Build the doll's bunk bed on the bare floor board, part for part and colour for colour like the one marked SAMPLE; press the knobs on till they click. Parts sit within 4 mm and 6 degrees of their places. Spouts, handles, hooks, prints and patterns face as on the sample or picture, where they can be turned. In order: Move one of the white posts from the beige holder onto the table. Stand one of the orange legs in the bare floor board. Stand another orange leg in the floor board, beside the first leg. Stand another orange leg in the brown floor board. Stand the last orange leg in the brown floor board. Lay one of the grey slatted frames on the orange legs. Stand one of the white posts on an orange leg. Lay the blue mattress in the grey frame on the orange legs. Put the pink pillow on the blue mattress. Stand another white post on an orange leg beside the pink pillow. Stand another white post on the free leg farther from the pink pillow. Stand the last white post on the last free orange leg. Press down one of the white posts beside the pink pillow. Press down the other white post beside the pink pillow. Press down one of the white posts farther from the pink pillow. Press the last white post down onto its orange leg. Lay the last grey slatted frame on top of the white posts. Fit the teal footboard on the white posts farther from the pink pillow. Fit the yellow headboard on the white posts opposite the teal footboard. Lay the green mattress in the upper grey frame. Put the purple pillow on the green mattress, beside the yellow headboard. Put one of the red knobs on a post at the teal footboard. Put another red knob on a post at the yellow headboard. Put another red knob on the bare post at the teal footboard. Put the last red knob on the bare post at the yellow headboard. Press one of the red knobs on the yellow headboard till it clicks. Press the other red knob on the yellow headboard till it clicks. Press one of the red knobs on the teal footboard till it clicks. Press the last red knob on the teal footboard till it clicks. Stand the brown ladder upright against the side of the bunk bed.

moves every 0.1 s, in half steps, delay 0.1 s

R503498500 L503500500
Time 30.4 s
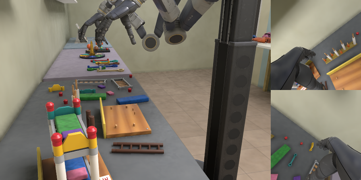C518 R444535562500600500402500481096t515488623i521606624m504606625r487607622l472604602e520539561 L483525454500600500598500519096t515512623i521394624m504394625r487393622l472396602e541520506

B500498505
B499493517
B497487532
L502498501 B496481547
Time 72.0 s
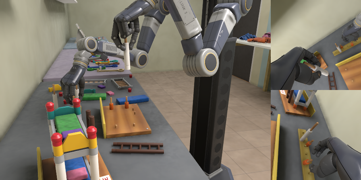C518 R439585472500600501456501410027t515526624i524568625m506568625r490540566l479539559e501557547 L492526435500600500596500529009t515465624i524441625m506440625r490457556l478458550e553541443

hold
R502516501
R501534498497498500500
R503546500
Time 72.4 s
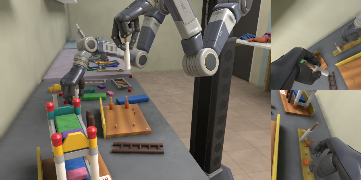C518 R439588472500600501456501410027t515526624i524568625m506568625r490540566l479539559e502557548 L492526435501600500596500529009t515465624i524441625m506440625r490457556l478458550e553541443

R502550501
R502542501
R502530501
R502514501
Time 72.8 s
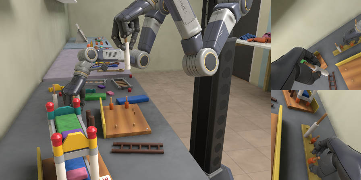C518 R439598472500600500457500410027t515526624i524568625m506568625r490540566l479539559e504558549 L492526435501600500596500529009t515465624i524441625m506440625r490457556l478458550e553541443

hold
hold
Rt500504500i500496500m500496500
hold
Rt500504500i500495500m500496500 Li497511496
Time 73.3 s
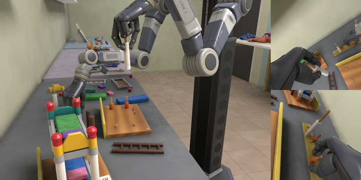C518 R439599472500600500457500410022t515528624i524565625m506566625r490540566l479539559e504559549 L492526435501600500596500529009t515465624i524441625m506440625r490457556l478458550e553541443

Rt500503500i500495500m500495500
Rt500503500i500495500
Rm500495500
Rt499503500
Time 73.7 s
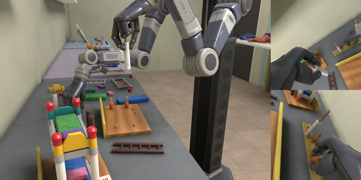C518 R439599472500600500457500410014t516531624i524560625m506561625r490540566l479539559e504559549 L492526435501600500596500529009t515465624i523441625m505440625r490457556l478458550e553541443

Rt500501500i499499500m500499500
Rt500506498i499497499m500498499r500500498l500501499
Rt501511496i499495498m500496497r500500497l501500497
R502496501t501509497i499496498m500496498
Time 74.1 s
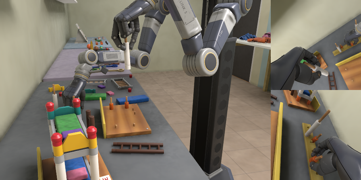C518 R439599472500600500457500410011t516533624i524559625m506560625r490540564l479539558e504559549 L492526435501600500596500529009t515465624i523441625m505440625r490457556l478458550e553541443

R502484501i499495499m500495498r500500497l501501497
R504470498r500500497l501501497
R516466490500494500500t500507498
R533468481500486500500r500500497l500500498
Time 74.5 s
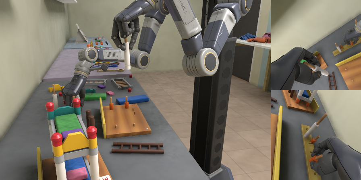C518 R440594471500600500458500409011t516533623i523558625m506560625r490540561l479540555e503558548 L492526435501600500596500529009t515465624i523441625m505440625r490457556l478458550e553541443

R553470469500478500500
R568468458499470502500t500508498r500501497l500500498
R579466452497466500500
R586464450498464499500
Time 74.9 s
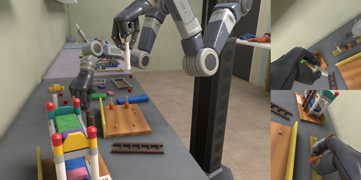C518 R454587462499600499478499403011t516533624i523558625m506559625r490541558l479540552e504558546 L492526435501600500596500529009t515465624i523441625m505440625r490457556l478458550e553541443

R588464447498462499500i499496499r500501498l500501499
R586466447498462499500
R579480452498466499500
R569496460497470500500
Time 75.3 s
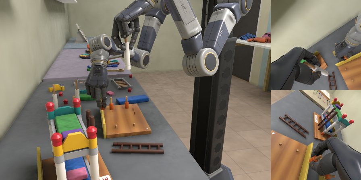C518 R472581451500600498505498400011t516533624i523558626m506559625r490542556l478541551e504555541 L492526435501600500596500529009t515465624i523441625m505440625r490457556l478458550e553541443

R552522471499478502500r499501499l500501499
R534544479500486500500
R518550492498492499500
R507542498 Lt501483494
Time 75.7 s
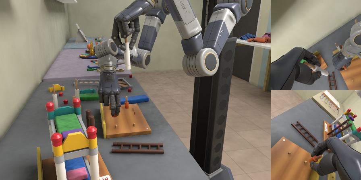C518 R480589446500600498518498402011t516533624i523558626m506559625r489543556l478542551e505555539 L492526435501600500596500529009t515465624i523441625m505440625r490457556l478458550e553541443

R502526501
R500512503
hold
hold
